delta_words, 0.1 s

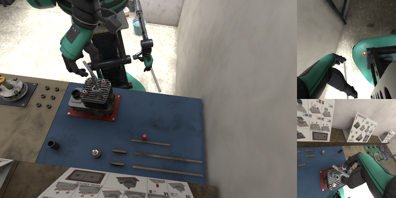R -160 398 324, 11 99 9, -78 15 -61, 24, tips 15 27 124, 24 66 126, 7 66 125, -10 40 66, -21 39 60. L -1 886 777, -44 76 48, -61 -65 46, 96, tips 15 12 123, 21 -106 124, 4 -106 125, -13 -107 122, -28 -104 102. Base. Camera 1522, 5 87 48, 100 -6 0

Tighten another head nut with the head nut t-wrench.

R right 1 down 14 cw 1 close 1t500500500i500500500m501500500r500500500l499500499 B500500500
